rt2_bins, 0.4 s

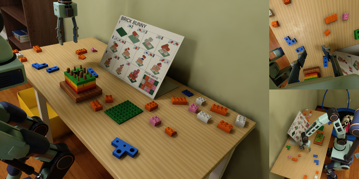R 397 147 145, -1 0 -100, 100 -4 -1, 67. Base. Camera -89 -862 539, 60 60 -53, 74 -67 7

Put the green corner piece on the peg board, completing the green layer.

0 168 129 124 128 128 131 176 128 128 128
